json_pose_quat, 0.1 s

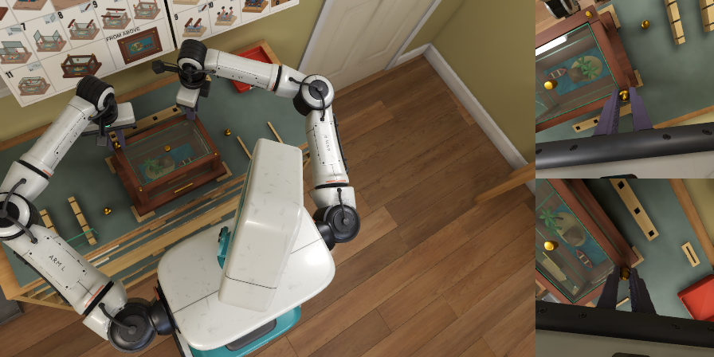R 534 -96 171, 0 0 -100, 76 -65 0, 19. L 517 133 171, 0 0 -100, 18 98 0, 18. Base. Camera -20 146 1237, 24 -30 -92, -45 -87 17
{"right": {"position": [0.534, -0.096, 0.171], "rotation": [0.001, 0.908, 0.418, 0.002], "gripper": 0.019}, "left": {"position": [0.517, 0.133, 0.171], "rotation": [0.000, -0.090, -0.996, 0.002], "gripper": 0.018}, "base": [0.000, 0.000, 0.000]}

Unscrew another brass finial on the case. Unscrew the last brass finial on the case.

{"right": {"rotation": [0.004, 0.843, 0.539, -0.001], "gripper": 0.000}, "left": {"rotation": [0.000, 0.047, -0.999, 0.002], "gripper": 0.000}}
